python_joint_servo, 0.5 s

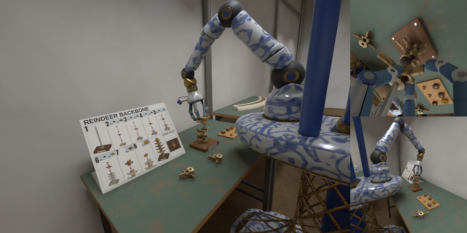R joints -31 34 -17 107 13 57 63, 419 128 927, -27 -5 -96, 55 -83 -11, 36, tips 0 -19 147, 34 20 147, -16 11 148. Torso joints 569. Base. Camera -177 741 1168, 78 -57 -26, -61 -79 -8
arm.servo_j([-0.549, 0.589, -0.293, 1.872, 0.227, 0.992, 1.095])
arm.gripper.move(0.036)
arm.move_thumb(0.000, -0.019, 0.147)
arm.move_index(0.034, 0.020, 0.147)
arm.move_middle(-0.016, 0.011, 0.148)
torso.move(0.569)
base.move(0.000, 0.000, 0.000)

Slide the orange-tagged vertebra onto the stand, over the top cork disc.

arm.servo_j([-0.534, 0.655, -0.274, 1.883, 0.252, 0.911, 1.076])
arm.gripper.move(0.021)
arm.move_thumb(0.000, -0.010, 0.143)
arm.move_index(0.034, 0.019, 0.147)
arm.move_middle(-0.006, -0.001, 0.142)
